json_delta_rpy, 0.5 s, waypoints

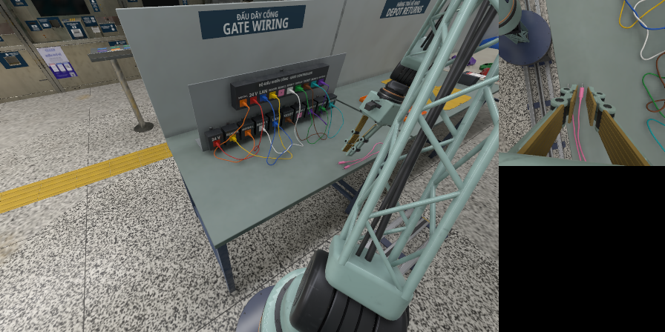R 410 -541 90, 8 28 -96, 96 -28 0, 21. Base. Head -29 44. Camera 52 170 630, 62 -35 -70, -48 -88 0

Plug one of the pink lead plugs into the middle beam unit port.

{"arm": {"position": {"x": -0.4, "y": -6.6, "z": -62.4}, "rotation": {"roll": 0.0, "pitch": 0.0, "yaw": -0.1}, "grip": 0.10}}
